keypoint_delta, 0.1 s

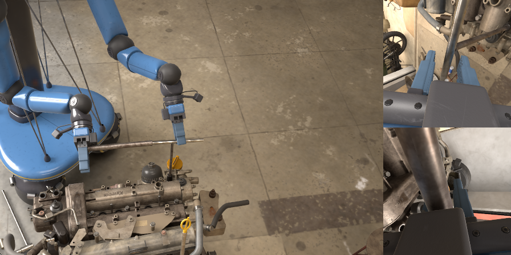R -232 1405 1035, 16 34 -93, 0 -94 -35, 21. L 74 1369 1141, 22 70 -68, -10 71 70, 36. Camera 2103, 6 75 66, 100 -8 0

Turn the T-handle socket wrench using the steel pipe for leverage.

R500499500500481494500520508 L501500500495529530503474473
